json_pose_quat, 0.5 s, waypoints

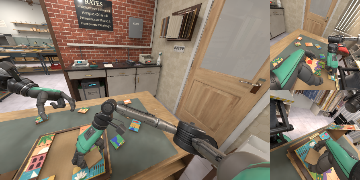R 386 37 47, 0 0 -100, -39 92 0, 53, tips 15 13 125, 24 81 125, 6 81 125, -10 40 65, -21 39 59. L 519 141 199, -72 -30 -62, -46 88 12, 74, tips 15 -3 124, 24 -91 125, 6 -91 125, -10 -40 66, -21 -39 60. Base. Camera 148 -34 466, 82 -34 -47, -36 -93 5
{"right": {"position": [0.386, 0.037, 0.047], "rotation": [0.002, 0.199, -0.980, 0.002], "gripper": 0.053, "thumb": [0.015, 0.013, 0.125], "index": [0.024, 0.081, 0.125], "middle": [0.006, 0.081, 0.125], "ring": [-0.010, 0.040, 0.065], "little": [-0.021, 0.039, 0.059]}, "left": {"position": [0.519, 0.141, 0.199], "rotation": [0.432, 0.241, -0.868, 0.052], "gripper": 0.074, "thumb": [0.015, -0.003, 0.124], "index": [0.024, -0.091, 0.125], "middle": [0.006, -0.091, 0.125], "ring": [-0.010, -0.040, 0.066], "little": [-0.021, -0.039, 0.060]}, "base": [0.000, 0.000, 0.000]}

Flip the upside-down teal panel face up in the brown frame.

{"right": {"position": [0.391, 0.041, 0.091], "rotation": [-0.120, 0.242, -0.960, 0.074], "gripper": 0.037, "thumb": [0.016, 0.021, 0.124], "index": [0.023, 0.075, 0.125], "middle": [0.006, 0.076, 0.124], "ring": [-0.010, 0.040, 0.059], "little": [-0.020, 0.040, 0.054]}, "left": {"thumb": [0.015, -0.002, 0.124]}}
